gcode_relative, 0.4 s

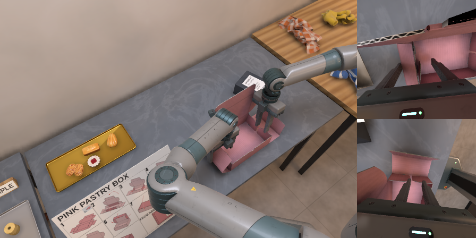R 559 -120 74, -16 8 -98, -99 -3 16, 38. L 570 109 60, 0 -5 -100, 2 -100 5, 101. Base. Camera 244 514 1057, 47 -30 -83, -56 -83 -2

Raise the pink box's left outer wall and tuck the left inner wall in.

T2 G91 G1 X-0.2 Y-18.2 Z14.5 A-3.6 B0.1 C0.2 S100.3
